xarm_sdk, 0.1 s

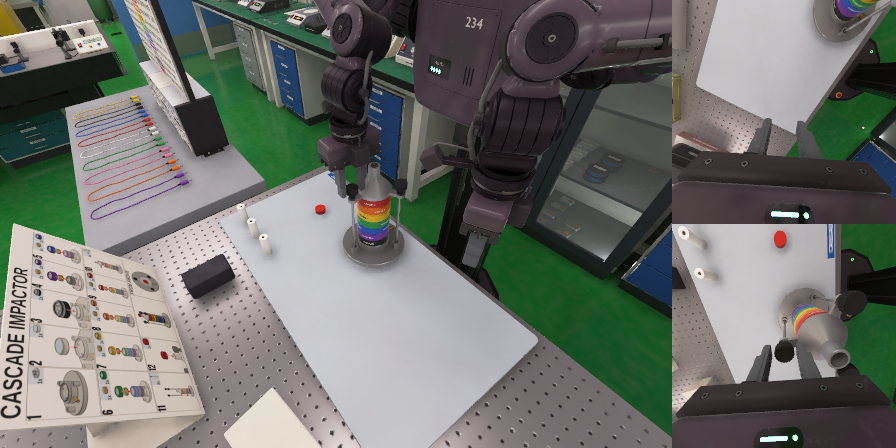R 425 23 232, 1 0 -100, -100 7 -1, 35. L 390 299 263, 0 0 -100, -91 -41 0, 35. Base. Camera 728 465 652, -36 -62 -70, -82 56 -7
right.set_servo_cartesian([425.0, 23.1, 232.4, -179.7, 0.1, -94.2])
right.set_gripper_position(267)
left.set_servo_cartesian([389.7, 299.0, 263.0, -179.9, 0.0, -65.7])
left.set_gripper_position(271)
base.move(0.0, 0.0, 0.0)

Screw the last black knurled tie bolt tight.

right.set_servo_cartesian([424.9, 23.1, 232.1, -179.8, 0.1, -68.2])
left.set_servo_cartesian([389.7, 298.8, 263.0, -179.9, 0.0, -65.7])
base.move(0.0, -0.1, 0.0)
